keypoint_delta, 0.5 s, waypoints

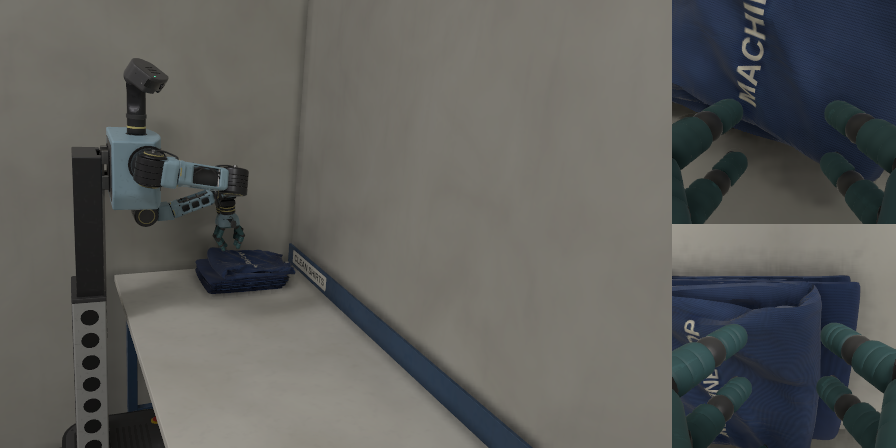R -354 751 2210, 8 100 6, -90 9 -43, 42, tips 19 -29 131, 19 29 131, -19 29 131, -19 -29 131. L -385 796 2409, 19 96 20, -78 27 -57, 46, tips 18 31 131, 19 -32 131, -19 -32 131, -19 32 131. Base. Camera 1750, 2 27 96, 100 -9 0

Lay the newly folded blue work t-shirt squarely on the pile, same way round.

R443558510506495508515501513t500500500i500499500m500500500r500500500 L413510465480500499502507483t500500500i500500500m500500500r500500500 B500500500
